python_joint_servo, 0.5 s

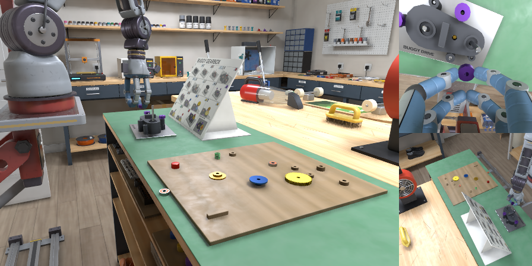R joints -23 21 144 -12 21 110, 496 99 116, -7 -11 -99, 25 -96 9, 18, tips 18 -15 147, 18 19 147, -18 7 144, -18 -7 144. Torso joints 520. Base. Camera 287 -894 289, 40 88 -27, 91 -41 0
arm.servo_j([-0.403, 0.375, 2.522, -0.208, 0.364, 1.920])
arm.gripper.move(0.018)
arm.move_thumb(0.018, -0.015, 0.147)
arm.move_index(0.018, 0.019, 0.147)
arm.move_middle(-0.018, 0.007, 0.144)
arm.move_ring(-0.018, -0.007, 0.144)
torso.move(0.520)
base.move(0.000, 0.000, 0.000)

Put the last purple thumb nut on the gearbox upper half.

arm.servo_j([-0.476, 0.434, 2.508, -0.207, 0.313, 1.893])
arm.gripper.move(0.004)
arm.move_thumb(0.018, -0.008, 0.144)
arm.move_index(0.018, 0.007, 0.143)
arm.move_middle(-0.018, 0.005, 0.143)
arm.move_ring(-0.018, -0.005, 0.143)
